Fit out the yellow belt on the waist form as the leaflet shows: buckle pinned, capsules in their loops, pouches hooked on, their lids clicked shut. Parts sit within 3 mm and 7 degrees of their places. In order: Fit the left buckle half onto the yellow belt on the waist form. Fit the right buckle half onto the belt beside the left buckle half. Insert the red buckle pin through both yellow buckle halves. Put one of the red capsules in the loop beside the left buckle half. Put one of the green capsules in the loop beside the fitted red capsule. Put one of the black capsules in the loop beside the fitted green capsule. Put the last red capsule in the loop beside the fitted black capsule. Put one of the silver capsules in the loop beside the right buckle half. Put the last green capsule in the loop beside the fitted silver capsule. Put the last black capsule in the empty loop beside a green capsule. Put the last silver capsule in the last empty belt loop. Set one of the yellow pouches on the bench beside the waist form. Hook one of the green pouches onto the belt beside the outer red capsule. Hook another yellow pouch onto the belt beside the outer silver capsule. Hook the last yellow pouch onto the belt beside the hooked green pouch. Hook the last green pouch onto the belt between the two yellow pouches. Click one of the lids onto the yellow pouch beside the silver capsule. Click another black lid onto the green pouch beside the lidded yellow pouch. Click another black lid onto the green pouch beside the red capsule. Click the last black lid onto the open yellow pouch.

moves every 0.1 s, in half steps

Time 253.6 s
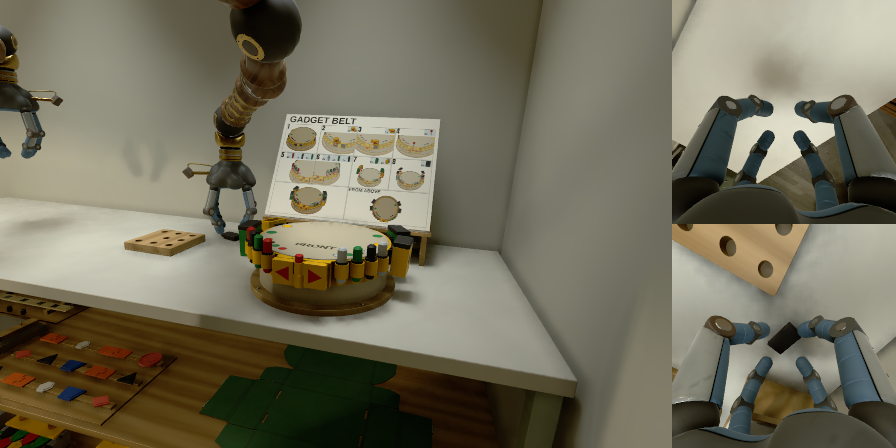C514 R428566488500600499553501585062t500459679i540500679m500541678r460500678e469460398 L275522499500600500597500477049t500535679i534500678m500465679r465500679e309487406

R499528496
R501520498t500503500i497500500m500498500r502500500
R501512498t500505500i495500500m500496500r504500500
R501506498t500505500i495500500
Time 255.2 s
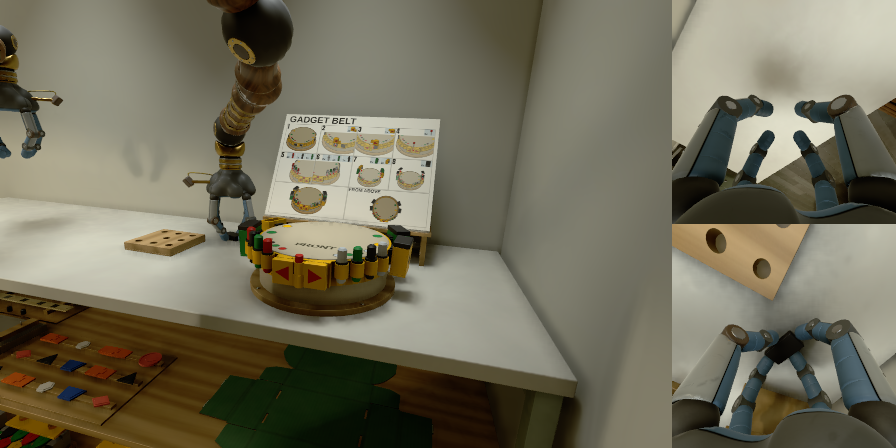C514 R428571488500600500553500585030t500476679i535500679m500525679r463500679e466462398 L275522499500600500597500477049t500535679i534500678m500465679r465500679e309487406

R501496498502498499500t500512496i487500495m500489494r514500495
R501488496500496500500t500517492i479500491m500482489r521500491e502490508
R501474496500492500500t500516491i479500490m500480488r521499490e509484510
R503448497500482500500t500515492m500480489
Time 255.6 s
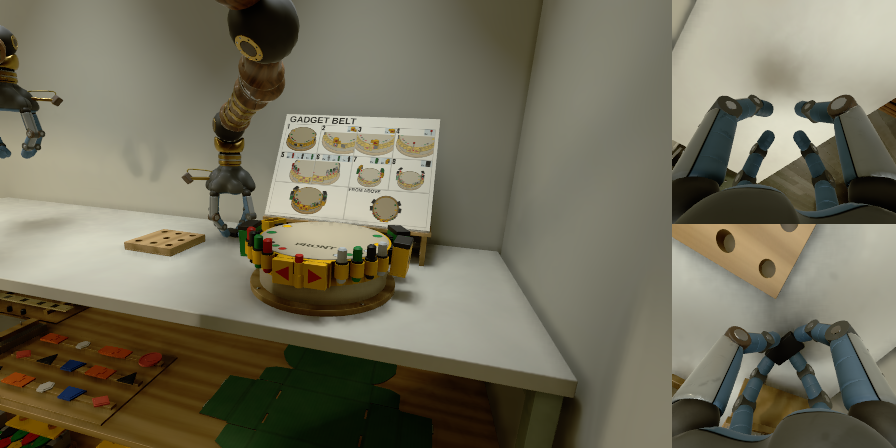C514 R428567487500600500548500587026t500479678i533500678m500525678r465501678e468460398 L275522499500600500597500477049t500535679i534500678m500465679r465500679e309487406

R503428497499474502500t500510495i487499494m500487493r514499494
R508422490498470501500t500511495i485499494m500486493r515499494
R514424482498466501500t500512494i483498493m500483492r517499493e543470499
R525440471498464501500t500514492i481498491m500481490r519498491e549472491
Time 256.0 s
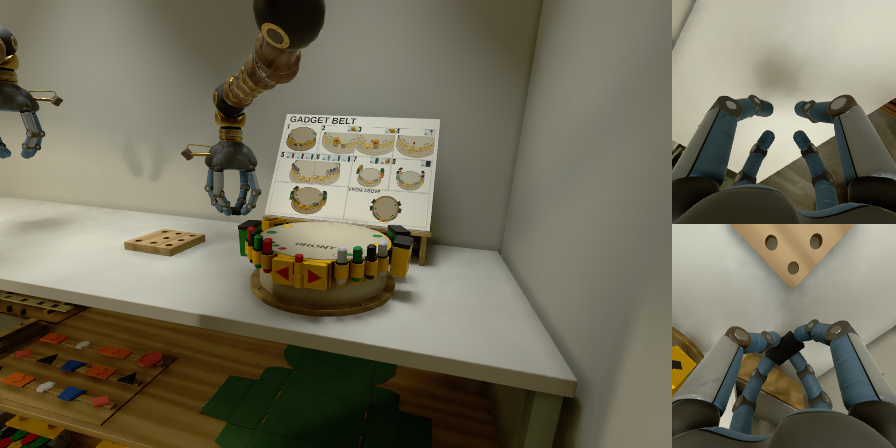C514 R429553486500600500529500596026t500479679i533500678m500525678r465501678e478455396 L275522499500600500597500477049t500535679i534500678m500465679r465500679e309487406

R535456462496464501500t500515492i480499491m500480490r520498491
R541468452496464501500
R545474449496462501500m499480489
R545476449496462501500
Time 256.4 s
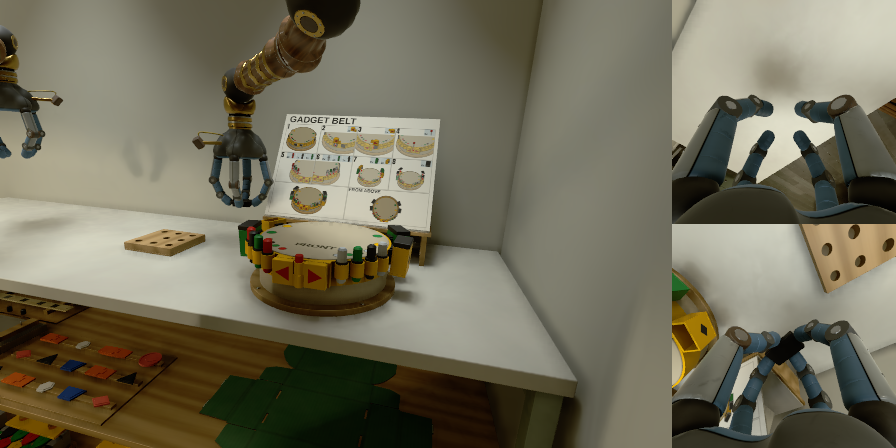C514 R438545476500600499501501600026t500479678i533500678m500525678r465501678e491452389 L276522499500600500597500477049t500535679i534500678m500465679r465500679e309487406

R545478449498464501500e548482471
R545478449498464499500
R545478449496464499500
R542478448496464501500
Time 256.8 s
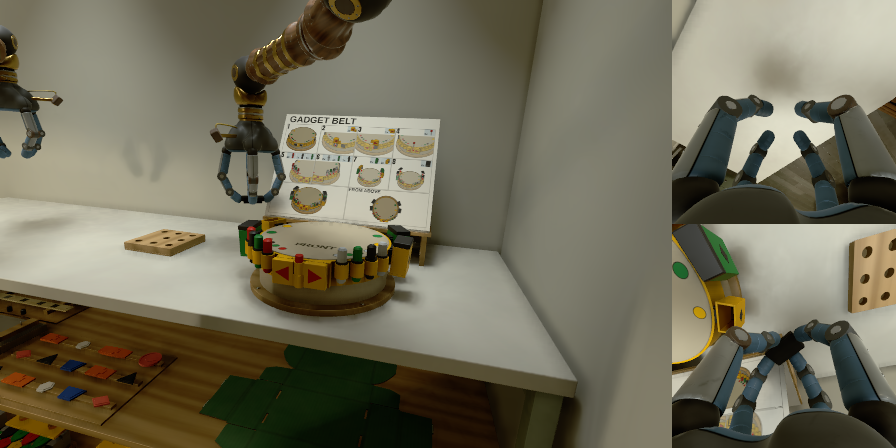C514 R449540464501600498470502595026t500479678i533500678m500525678r465501678e503449380 L276522499500600500597500477049t500535679i534500678m500465679r465500679e309487406

R545476449498464501500
R545476449498464499500i480498490e542470470
R543478450496464499500e540466473
R541482452496464499500
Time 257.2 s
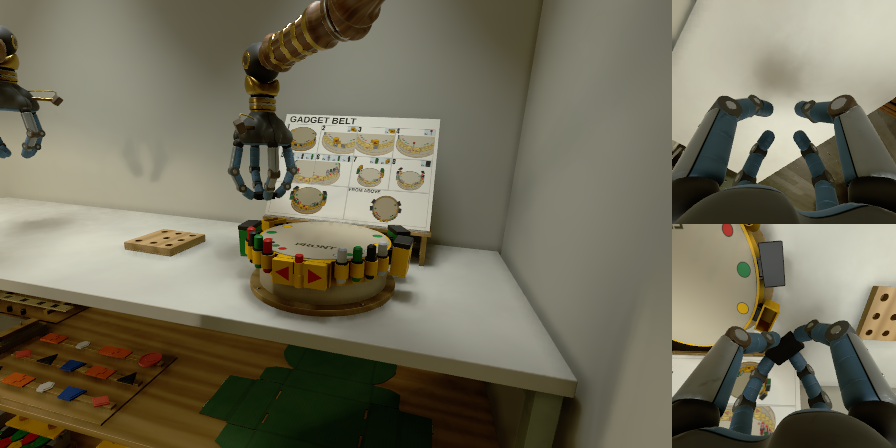C514 R458535453502600497445503583026t500479679i533500678m500525678r465501678e513443371 L276522498500600500597500477049t500535679i534500678m500465679r465500679e309487406

R538488457498466499500
R528502466498470501500
R519518476498476501500
R507528488498482499500
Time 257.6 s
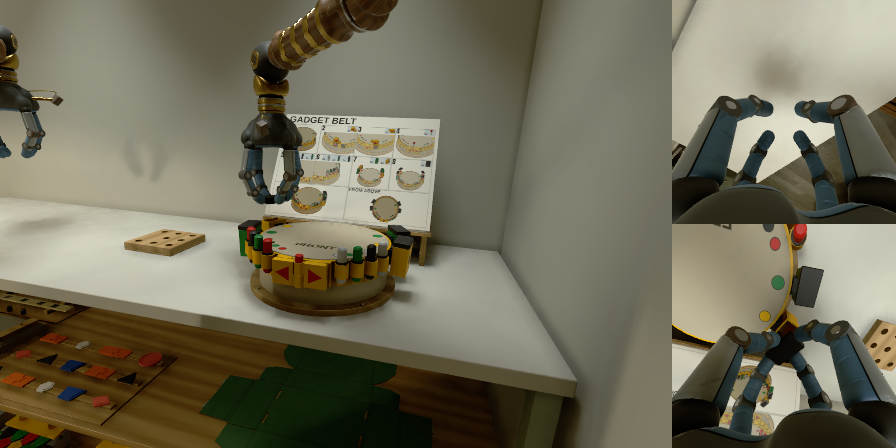C514 R464537447503600497428504569026t500479679i533500678m500525678r465501678e519440365 L276522498500600500597500477049t500535679i534500678m500465679r465500679e309487406

R503532495498486499500
R499526498500490500500t500512494i483497493m500484492r517498493
R499516498t500510495i487497495m500487494r514498495
R499506496500498500500i487497494
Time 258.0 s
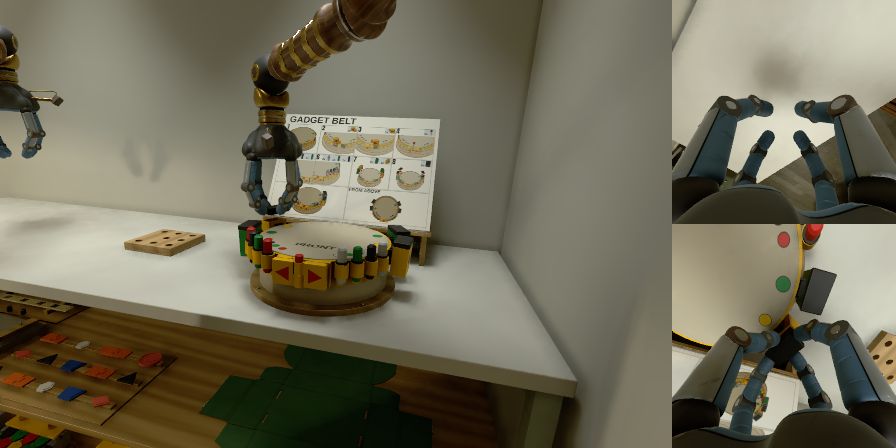C514 R464542447503600496424505565026t500479679i533499678m500525678r465501678e517441365 L276522499500600500597500477049t500535679i534500678m500465679r465500679e309487406

Ri486498494r514498494
hold
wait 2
R498498499502500499500
hold
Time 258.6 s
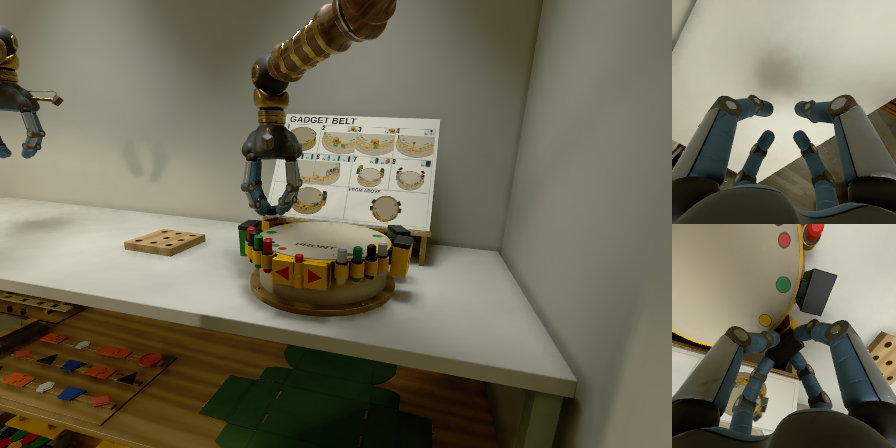C514 R464542446503600497424505564026t500479679i533499678m500525678r465501678e517441365 L276522499500600500597500477049t500535679i534500678m500465679r465500679e309487406

R499502498
R499506498
R498510499499500498500e493500512
R498512499e493500512
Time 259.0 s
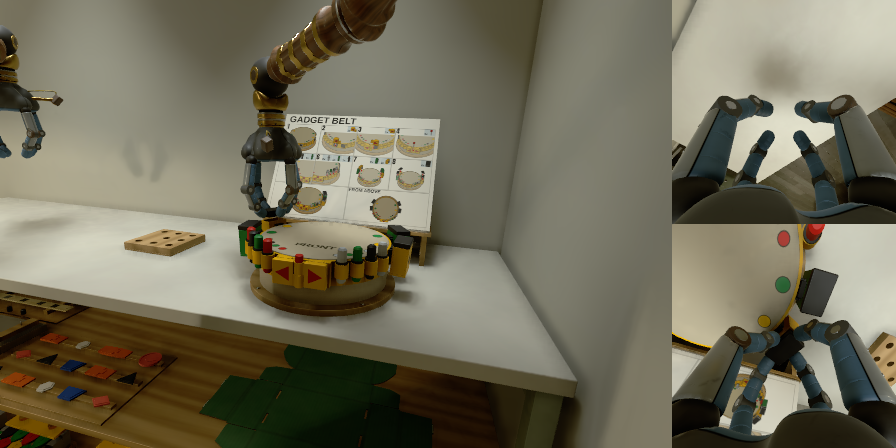C514 R464544446504600497424505564026t500479679i533499678m500525678r465501678e517442366 L276522499500600500597500477049t500535679i534500678m500465679r465500679e309487406

R499512498
R499510498
R499506498
R499504498
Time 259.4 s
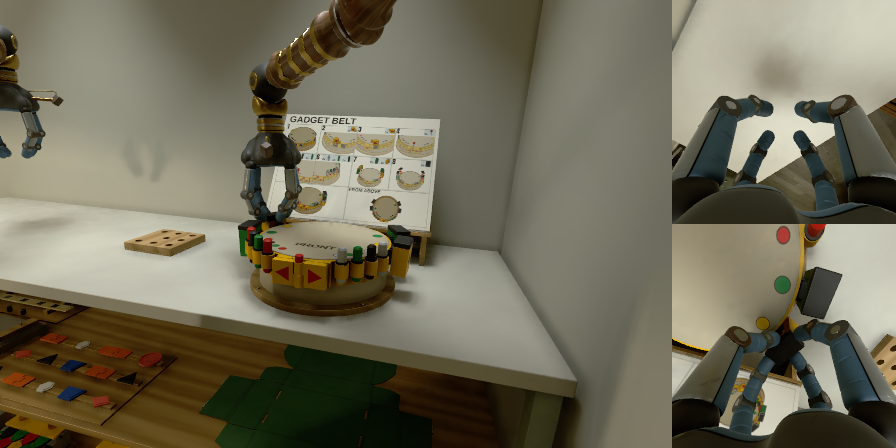C514 R464546446504600497424505564026t500479679i533499678m500525678r465501678e516443366 L276522499500600500597500477049t500535679i534500678m500465679r465500679e309487406

Rt500512494i485498493m499486493r515497494
Rt500511494i486498494m499488494r514497494
hold
hold
R499502498
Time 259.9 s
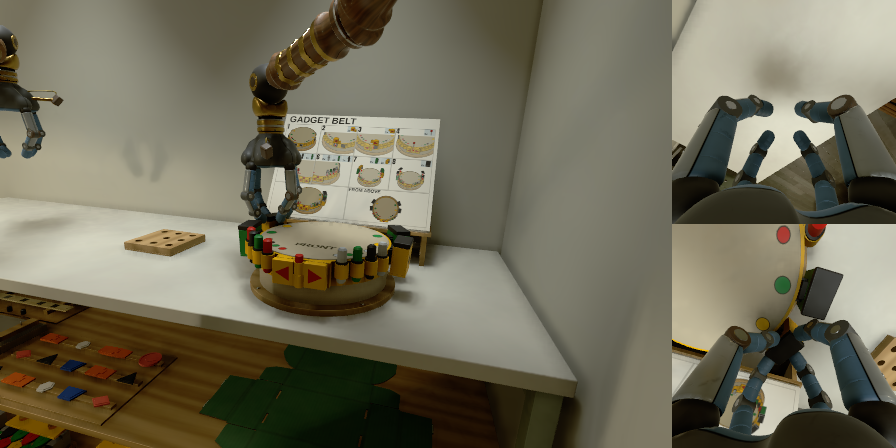C514 R464547446504600497424505564026t500478679i533499678m500525678r465500678e516443366 L276522499500600500597500477049t500535679i534500678m500465679r465500679e309487406

R499506498
R499510498t500512494i485498493m498487493r515497494
R499514498t500513493i483498492m498484492r517497493
R499518498t500515492i481498491m498483491r519497492
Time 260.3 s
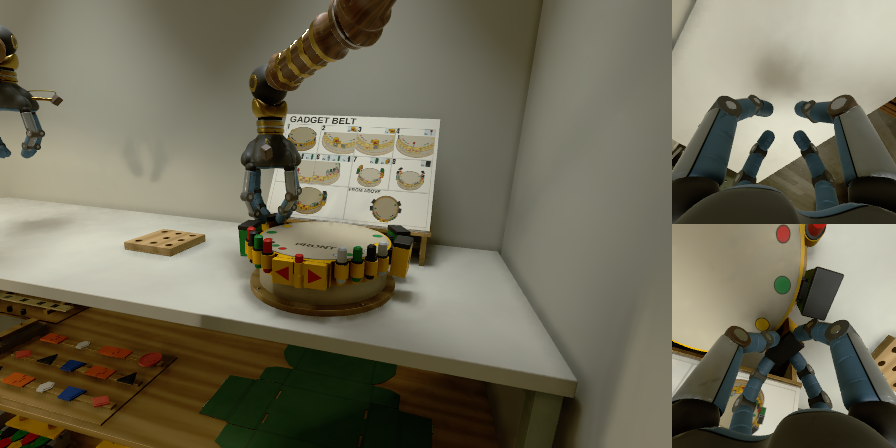C514 R464547446504600497424505564026t500478679i533499678m500524677r465500678e516443366 L276522498500600500597500477049t500535679i534500678m500465679r465500679e309486406

R499518498i480498491m499482491r520497491
Rt500516492i480501491m500481490r520500491
hold
R499510498
R499504498
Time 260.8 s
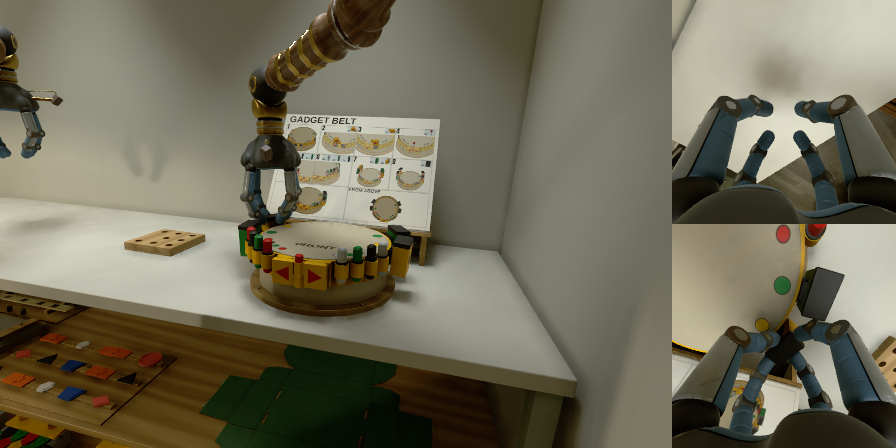C514 R464548446505600497424506564026t500479678i533499677m501524677r465500678e516443366 L276522498500600500597500477049t500535679i534500678m500465679r465500679e309486406

R499494498
R499484498
R498478499
R498480499
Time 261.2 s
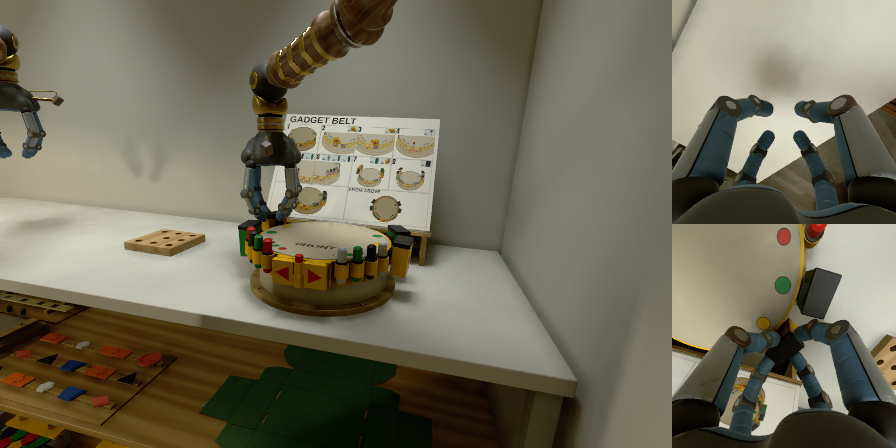C514 R464545446504600496424506564026t500479679i533499678m501524678r465501678e517442366 L276522499500600500597500477049t500535679i534500678m500465679r465500679e309487406

hold
Rt500513493i483500492m499483491r517499492
Rt500511494i486500494m499487493r514499494
hold
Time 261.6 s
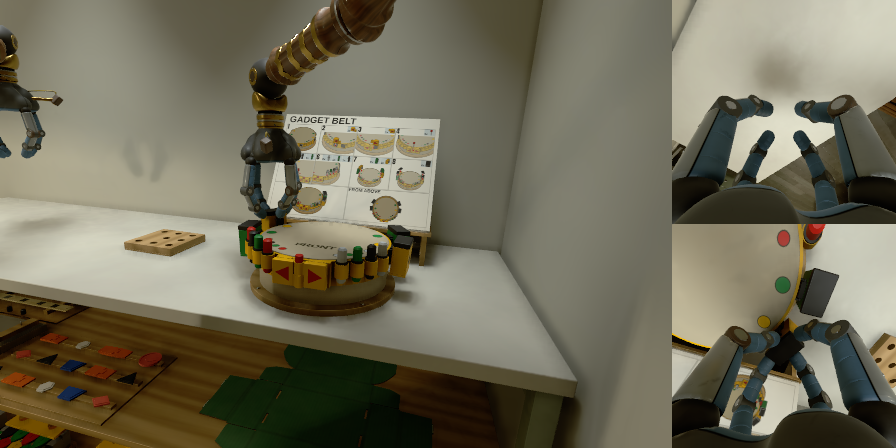C514 R464544446504600497424505564026t500479679i533499678m500524678r465501678e517442366 L276522498500600500597500477049t500535679i534500678m500465679r465500679e309487406

Rt500511495m500486493
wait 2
R499500498
R499504498t500508496i489500496m500489495r511499496
R499508498t500503499i496500499m500496499r504500499
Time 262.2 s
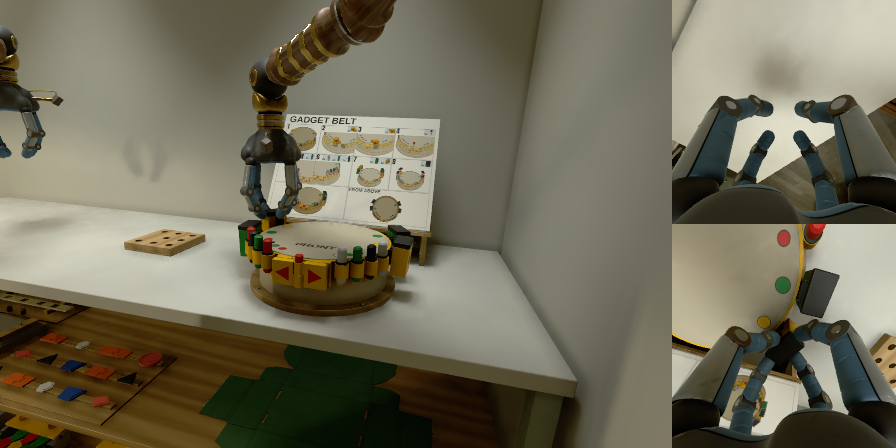C514 R464544446504600497424505564026t500479679i533500678m500525678r465501678e517442366 L276522499500600500597500477049t500535679i534500678m500465679r465500679e309487406

R498510499t500499500i501500500m500501500r499500500
R498510499t500499500r499500500
R499506498t500498499i501500499m500502499r498500499
R499502498t500498499i502500499m500502499r498500499
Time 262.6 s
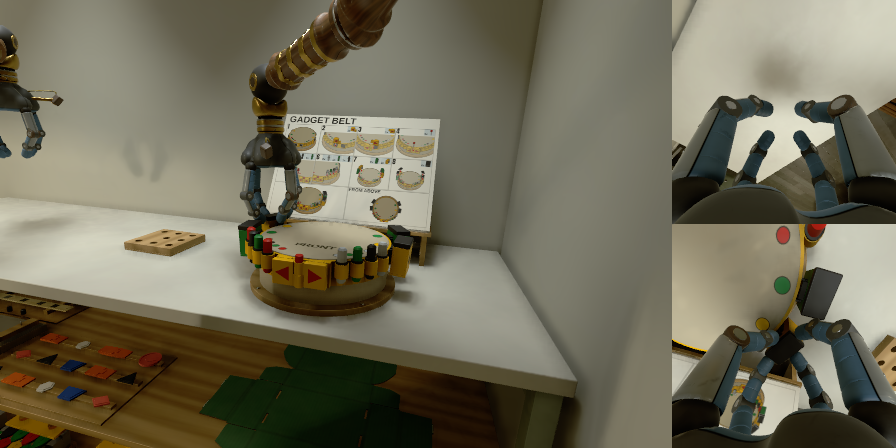C514 R464547446504600497424505564031t500476679i535499678m500527678r463501678e516443366 L276522499500600500597500477049t500535679i534500678m500465679r465500679e309487406

Rt500493500i506500500m500506500r494500500
Rt500484500i513500501m500512501r489500501
Ri510501501m500511501r491499501
Ri505501501r496499501
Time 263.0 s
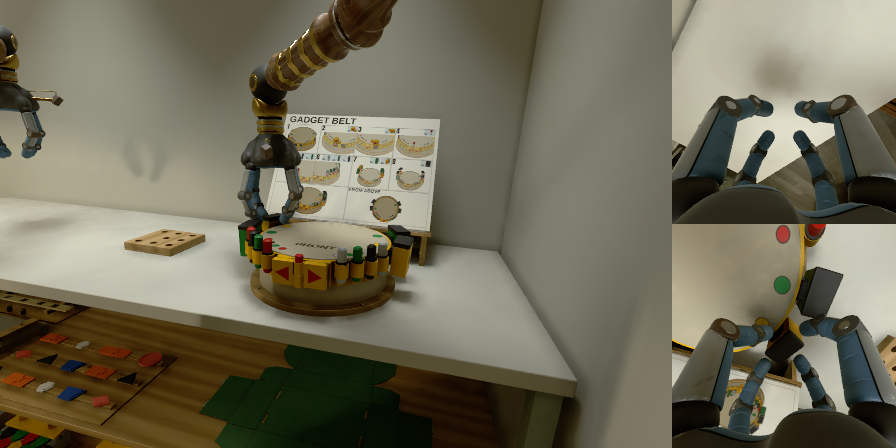C514 R464547446504600497424505564054t500462679i545500679m500537678r454501679e516444366 L276522499500600500597500477049t500535679i534500678m500465679r465500679e309487406

Ri499500500m500504500r501499500
R498498499r503500500
Rr504500500
Ri498500500r504500500
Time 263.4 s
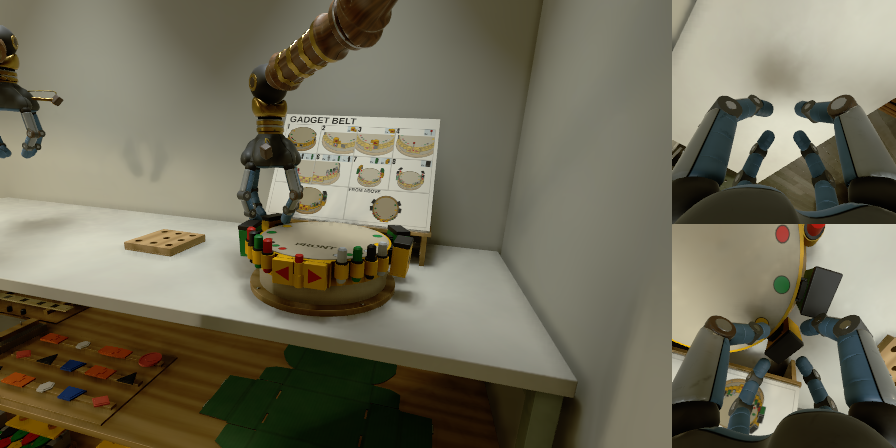C514 R464547447504600497424505564061t500460679i545500679m500540678r455500679e516444366 L276522499500600500597500477049t500535679i534500678m500465679r465500679e309487406

Ri497500500r504500500
Ri496500500
hold
R499496498t500493500i505500500m500507500r494500500
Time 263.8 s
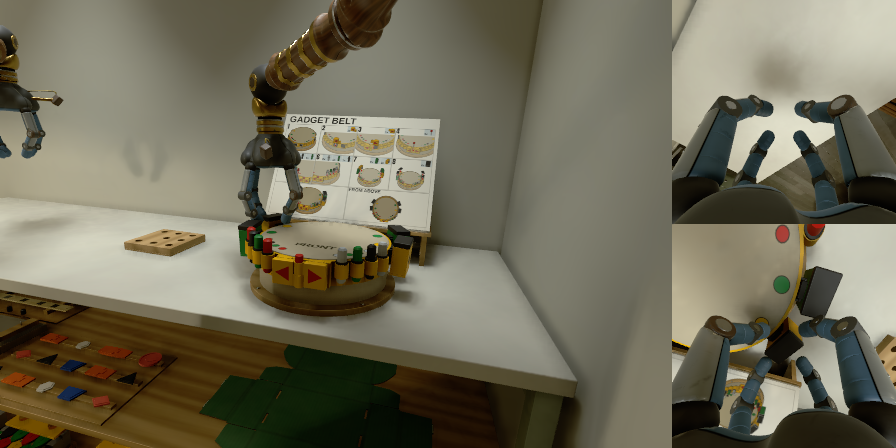C514 R464547447504600497424505564061t500460679i542500679m500540678r459500679e516444366 L276522499500600500597500477049t500535679i534500678m500465679r465500679e309487406

R499488498t500491500i508500500m500509500r491500500
R499474498t500492500i508500500e504486507
R499458496e510476508
R499440498e512470507
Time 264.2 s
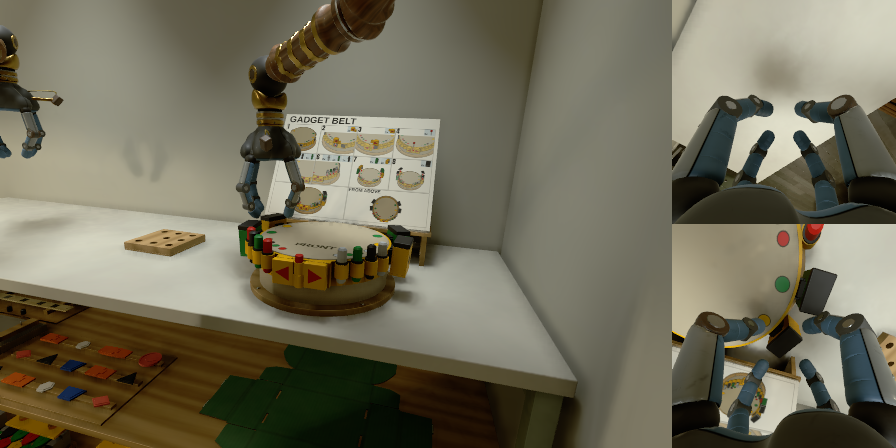C514 R464543447504600497424505564078t500451679i549500679m500548678r451500679e518440366 L276522499500600500597500477049t500535679i534500678m500465679r465500679e309487406

R498422499e514466507
R497414497e516460506
R499410498e515458509
R499412498e513460509
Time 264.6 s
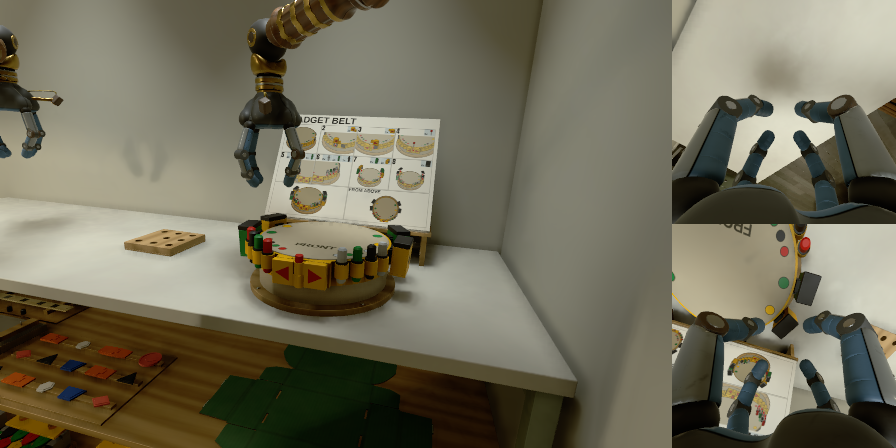C514 R464523446504600497424505564079t500450679i550500679m500549678r450500679e522432366 L276522499500600500597500477049t500535679i534500678m500465679r465500679e309487406

R499422498e510464508
R499440498e506472509
R499460498
R499478498
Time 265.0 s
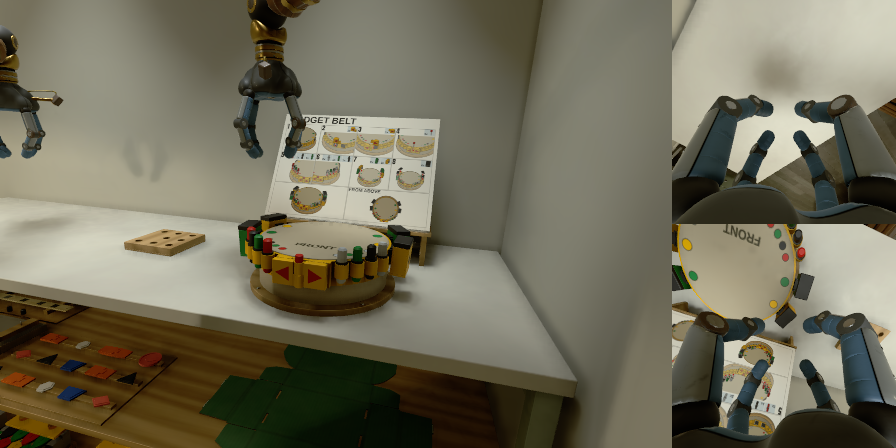C514 R464511446504600497424505564079t500450679i550500679m500549678r450500679e524425366 L276522499500600500597500477049t500535679i534500678m500465679r465500679e309487406

hold
hold
hold
hold
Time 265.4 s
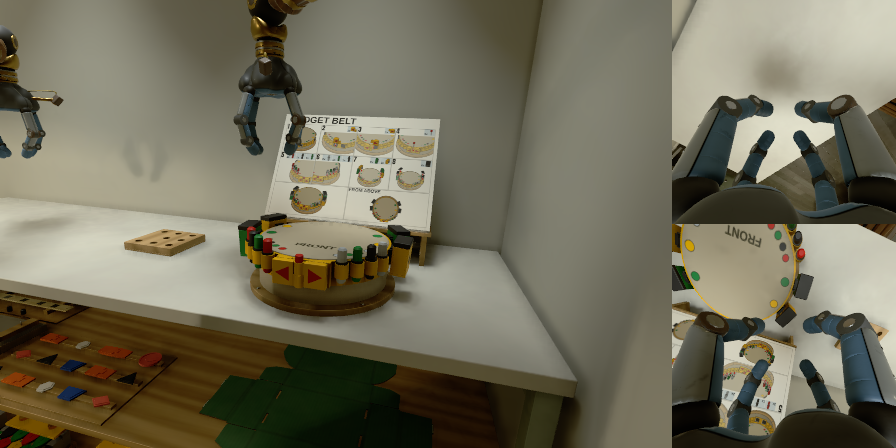C514 R464509446504600497424505564079t500450679i550500679m500549678r450500679e524425367 L276522499500600500597500477049t500535679i534500678m500465679r465500679e309487406

hold
hold
hold
hold
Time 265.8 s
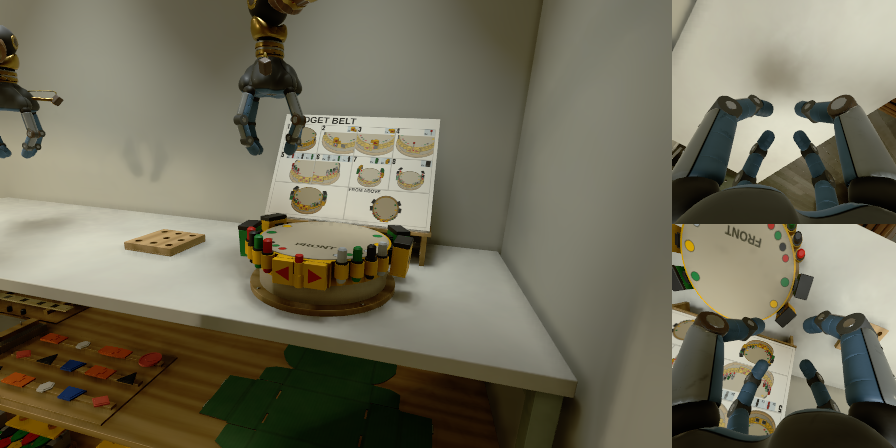C514 R464509446504600497424505564079t500450679i550500679m500549678r450500679e524425367 L276522499500600500597500477049t500535679i534500678m500465679r465500679e309487406

done
